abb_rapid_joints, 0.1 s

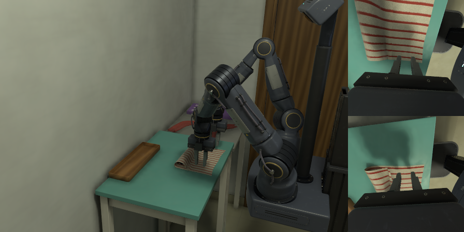R joints -24 28 -18 118 -18 39 -69, 390 -168 42, 0 0 -100, -100 -2 0, 26. L joints -11 38 19 112 -41 49 -30, 388 51 41, 0 0 -100, -100 -1 0, 26. Torso joints 474. Base. Camera 21 1272 744, 35 -87 -36, -92 -38 1
T_ROB_R: MoveAbsJ [-24.2,28.1,-18.5,118.2,-17.9,38.8,-69.0], vmax, fine, tool0;
T_ROB_R: g_MoveTo 26.2;
T_ROB_L: MoveAbsJ [-11.2,38.3,19.4,112.0,-40.7,49.4,-29.9], vmax, fine, tool0;
T_ROB_L: g_MoveTo 26.1;
Set_torso [474.4];
Set_base [0.0,0.0,0.0];

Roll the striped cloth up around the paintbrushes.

T_ROB_R: MoveAbsJ [-27.2,24.2,-19.5,125.1,-19.9,36.8,-65.2], vmax, fine, tool0;
T_ROB_L: MoveAbsJ [-13.0,34.9,19.8,118.5,-40.4,47.2,-26.0], vmax, fine, tool0;
Set_base [0.1,0.0,0.0];
